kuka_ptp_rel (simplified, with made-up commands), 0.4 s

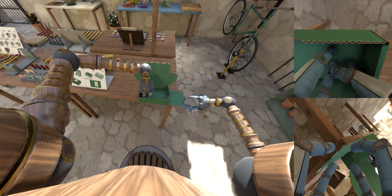R joints 93 47 -99 103 103 -68 -74, 578 -276 824, 22 84 -50, 13 48 87, 56, tips 0 -38 178, 38 0 177, 0 38 177, -35 0 177. L joints 32 87 -110 106 81 -70 30, 622 63 831, 1 -3 -100, -69 72 -3, 0, tips 0 -26 161, 32 -5 190, -1 -35 190, -29 -2 189. Torso joints 309. Base. Camera 105 5 1542, 56 6 -83, 10 -99 0

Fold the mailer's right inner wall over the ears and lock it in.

R: PTP_REL {A1 -0.54, A2 -0.64, A3 1.08, A4 2.35, A5 1.94, A6 0.23, A7 1.79}
R: GRIP(59.3)
R: SET_thumb({thumb_x 0.0, thumb_y 0.0, thumb_z 0.5})
R: SET_index({index_x -1.0, index_y 0.0, index_z 0.2})
R: SET_middle({middle_x 0.0, middle_y -1.1, middle_z 0.2})
R: SET_ring({ring_x -0.4, ring_y 0.0, ring_z 0.2})
L: PTP_REL {A1 -0.11, A2 -0.39, A3 -0.21, A4 -0.43, A5 -0.24, A6 0.12, A7 -0.20}
L: SET_index({index_x 1.4, index_y -0.3, index_z 0.9})
L: SET_ring({ring_x -1.6, ring_y -1.2, ring_z 0.4})
SET_torso({t1 -1.2})
